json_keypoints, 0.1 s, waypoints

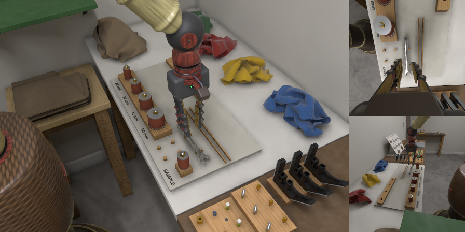R 568 -148 104, 1 -1 -100, 100 -1 1, 28. Base. Camera 310 -681 705, 27 67 -69, 90 -43 -7
{"arm": {"points": [567.0, -147.4, 224.0, 544.5, -148.0, 103.7, 592.3, -148.5, 104.3]}, "base": [0.0, 0.0, 0.000]}

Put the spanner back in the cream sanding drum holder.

{"arm": {"points": [568.0, -147.9, 265.7, 544.9, -148.5, 145.6, 592.8, -149.1, 145.9]}, "base": [-0.3, 0.0, 0.000]}
